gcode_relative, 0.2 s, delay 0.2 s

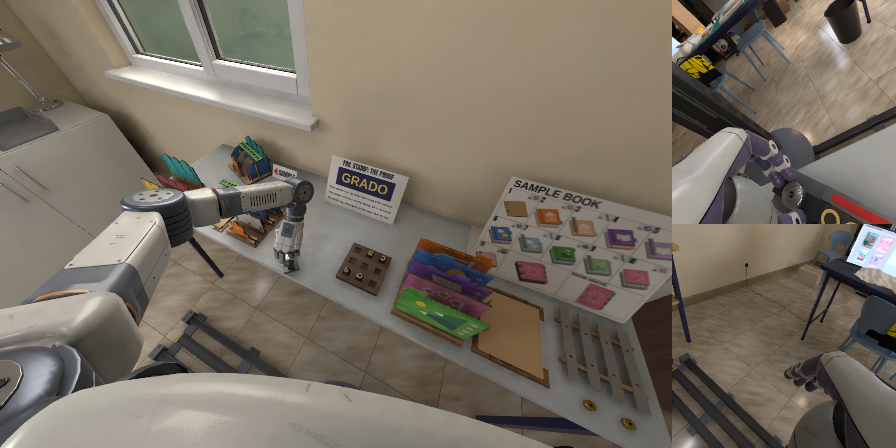R -47 -681 955, 1 -38 -92, -100 -2 0, 96, tips 15 -12 123, 21 106 124, 4 106 125, -13 107 122, -28 104 102. L 483 229 805, 0 0 -100, 99 -14 0, 29, tips 15 -25 125, 23 -68 126, 7 -69 126, -10 -42 59, -22 -41 53. Base. Head 10 50. Camera 126 12 1427, 63 11 -77, 17 -99 0

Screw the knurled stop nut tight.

T2 G91 G1 X0.0 Y0.0 Z0.0 A0.0 B0.1 C22.2 S29.3
T2 M100 (ring) 0.0 -0.1 1.1
T2 M100 (little) 0.9 1.1 1.6
